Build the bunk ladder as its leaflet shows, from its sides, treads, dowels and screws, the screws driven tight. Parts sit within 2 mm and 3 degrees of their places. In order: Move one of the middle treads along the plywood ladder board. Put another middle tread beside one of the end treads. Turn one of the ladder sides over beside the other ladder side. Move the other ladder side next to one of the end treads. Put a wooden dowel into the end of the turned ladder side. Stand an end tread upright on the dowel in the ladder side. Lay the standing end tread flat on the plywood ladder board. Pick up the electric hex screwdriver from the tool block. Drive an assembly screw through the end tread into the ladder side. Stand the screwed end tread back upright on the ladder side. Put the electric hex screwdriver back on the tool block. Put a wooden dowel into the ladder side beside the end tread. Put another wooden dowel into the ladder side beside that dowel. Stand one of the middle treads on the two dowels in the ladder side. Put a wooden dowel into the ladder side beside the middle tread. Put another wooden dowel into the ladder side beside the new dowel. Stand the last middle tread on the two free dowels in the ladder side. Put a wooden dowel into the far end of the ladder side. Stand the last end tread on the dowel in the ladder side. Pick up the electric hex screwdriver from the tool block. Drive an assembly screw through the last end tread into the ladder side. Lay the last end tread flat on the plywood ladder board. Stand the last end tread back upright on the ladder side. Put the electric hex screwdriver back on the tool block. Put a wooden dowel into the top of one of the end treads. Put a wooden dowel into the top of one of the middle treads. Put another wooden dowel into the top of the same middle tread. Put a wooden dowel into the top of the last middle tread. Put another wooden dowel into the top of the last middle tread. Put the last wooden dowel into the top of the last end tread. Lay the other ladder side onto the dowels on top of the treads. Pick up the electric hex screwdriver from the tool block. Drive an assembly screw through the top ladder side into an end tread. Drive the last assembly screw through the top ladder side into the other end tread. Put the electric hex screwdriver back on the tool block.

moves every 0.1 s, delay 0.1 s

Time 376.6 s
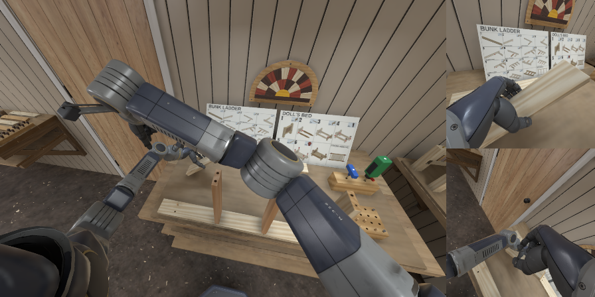C545 R445584341501600500467500594008t516530624i515564625m506544574r491540565l479539559e525564299 L477652381572567483473505404057t515488625i521416625m504416625r487416622l473421609e415618287 E510544

L472483465496499482500e493516467
L472484462496499482500e496515466
L472484459496500482500
L472485458495500483500
L473486457495500483500
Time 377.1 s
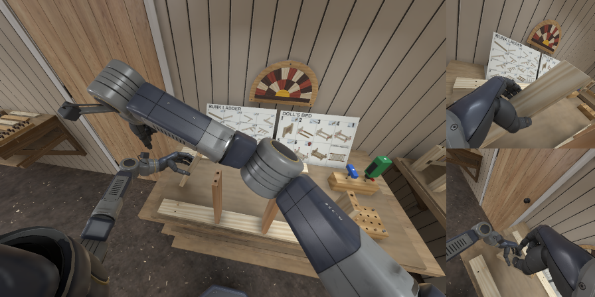C545 R446584341501600500467500594008t516530624i515564625m506544574r491540565l479539559e525565299 L461642362591538481477507403057t514488625i521416625m504416625r487416622l473421609e414627267 E510544

L475486457495500482500
L476486458495501482500e509509473
L478489461495501484500e508507478
L483495470496501487500
L489501479497501491500
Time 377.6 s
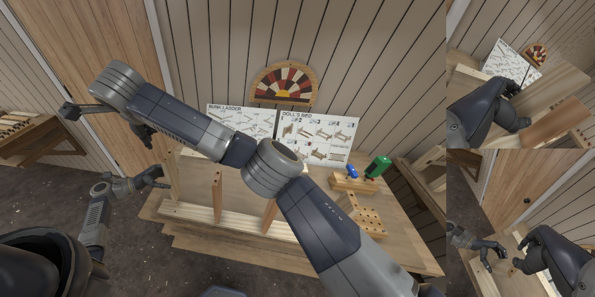C544 R446584341501600500467500594008t516530624i515564625m506544574r491540565l479539559e525565299 L447634340598505481481507402057t514488625i521416625m504416625r487416622l473421609e421633253 E510544

L495505489498501495500
L500505496
L502503498t507439472
hold
hold
